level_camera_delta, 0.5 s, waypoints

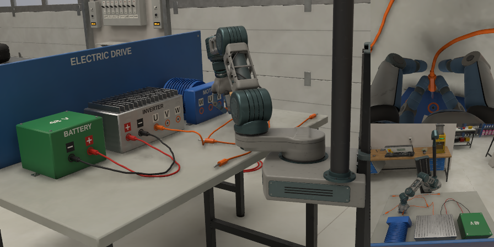R 157 519 2059, 16 96 22, -98 17 -3, 27, tips 0 -26 154, 29 0 151, 0 19 157, -20 0 157. Base. Camera 1431, -2 27 96, 100 6 0

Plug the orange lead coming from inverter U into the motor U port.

R491500508500500500485i500500500m500452459r548500459 B500500500
